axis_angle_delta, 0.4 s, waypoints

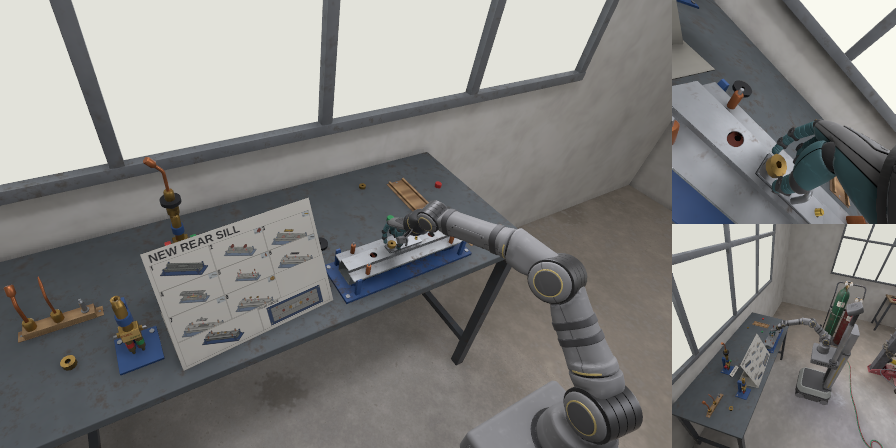R 674 64 97, 1 3 -100, 100 -2 1, 13, tips 1 22 105, 24 56 105, 5 38 57. Base. Camera 8 671 960, 63 -39 -67, -47 -88 7

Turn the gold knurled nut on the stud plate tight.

position: 0.0 0.0 0.0; gripper: 0.0; thumb: 0.5 1.5 -0.1; index: -0.3 -1.5 -0.3; middle: 0.0 0.0 0.0
base: 0.0 0.0 0.0
